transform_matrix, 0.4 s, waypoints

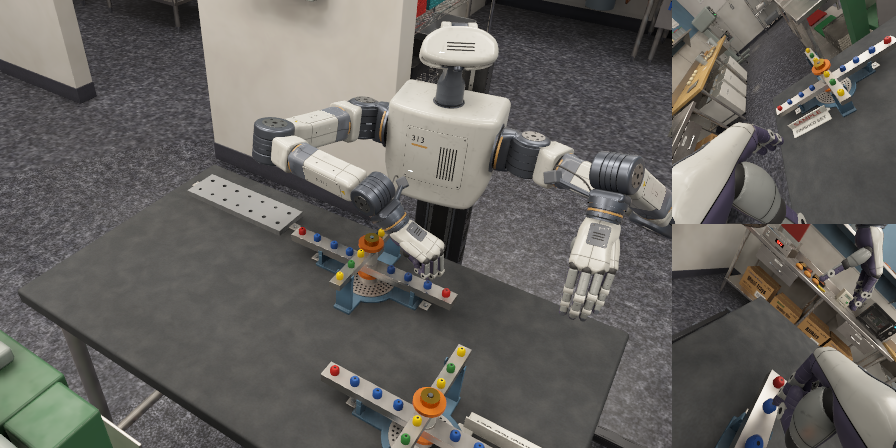R 505 108 93, 2 16 -99, 9 98 16, 0, tips 21 44 81, 17 47 124, 6 44 74, -10 40 66, -22 39 60. L 557 383 211, 0 0 -100, -100 0 0, 96, tips 15 12 123, 21 -106 124, 4 -106 125, -13 -107 122, -28 -104 102. Base. Camera 1465 308 971, -73 -32 -61, -41 91 2
right matrix: -0.996 0.086 0.016 0.505 0.087 0.983 0.164 0.108 -0.001 0.165 -0.986 0.093; gripper: 0.000; thumb: 0.021 0.044 0.081; index: 0.017 0.047 0.124; middle: 0.006 0.044 0.074; ring: -0.010 0.040 0.066; little: -0.022 0.039 0.060
left matrix: 0.000 -1.000 0.000 0.557 -1.000 0.000 0.000 0.383 0.000 0.000 -1.000 0.211; gripper: 0.096; thumb: 0.015 0.012 0.123; index: 0.021 -0.106 0.124; middle: 0.004 -0.106 0.125; ring: -0.013 -0.107 0.122; little: -0.028 -0.104 0.102
base: 0.000 0.000 0.000

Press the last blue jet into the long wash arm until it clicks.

right matrix: -0.996 0.086 0.016 0.506 0.088 0.982 0.167 0.106 -0.001 0.168 -0.986 0.070; index: 0.017 0.048 0.125; ring: -0.010 0.040 0.067
left matrix: 0.000 -1.000 0.000 0.557 -1.000 0.000 0.000 0.383 0.000 0.000 -1.000 0.212
base: 0.000 0.000 0.001
